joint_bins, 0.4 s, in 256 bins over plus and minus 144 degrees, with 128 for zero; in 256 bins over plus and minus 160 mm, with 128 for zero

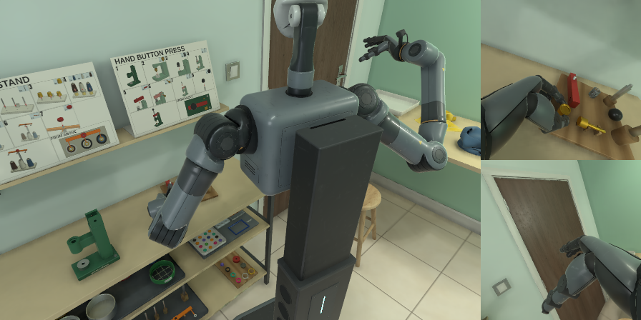R joints -36 38 82 121 -78 62 -143, 315 -502 637, 78 46 -42, 59 -75 29, 96, tips 17 -13 122, 29 106 124, 6 107 125, -18 107 121. L joints -5 36 -28 85 45 -9 62, 529 254 33, 32 -76 -57, -85 -49 18, 8, tips 16 -30 124, 25 -64 125, 6 -44 70, -13 -40 62. Torso joints 808. Base. Camera -571 483 946, 75 -38 -54, -46 -89 -1

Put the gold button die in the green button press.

128 128 128 128 128 128 128 255 128 128 128 128 128 128 128 128 128 128 128 128 126 128 130 131 126 126 129 0 128 128 128 128 128 128 128 128 125 128 128 125 128 128 128 128
